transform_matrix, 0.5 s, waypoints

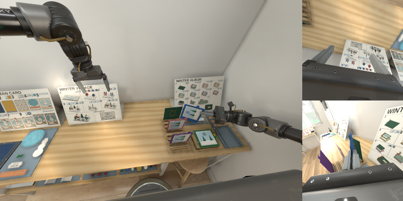R 482 -386 192, 46 87 -18, 88 -47 -1, 4. L 561 219 380, 0 0 -100, 0 100 0, 110. Base. Camera 129 -11 713, 69 -9 -72, -13 -99 0
right matrix: 0.090 0.885 0.457 0.482 0.154 -0.466 0.871 -0.386 0.984 -0.008 -0.178 0.192; gripper: 0.004
left matrix: -1.000 0.000 -0.001 0.561 0.000 1.000 0.000 0.219 0.001 0.000 -1.000 0.380; gripper: 0.110
base: 0.000 0.000 0.000

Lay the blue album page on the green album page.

right matrix: 0.287 0.575 0.766 0.440 -0.339 -0.687 0.642 -0.444 0.896 -0.444 -0.002 0.176; gripper: 0.000
left matrix: -1.000 0.000 0.000 0.563 0.000 1.000 0.000 0.219 0.000 0.000 -1.000 0.379
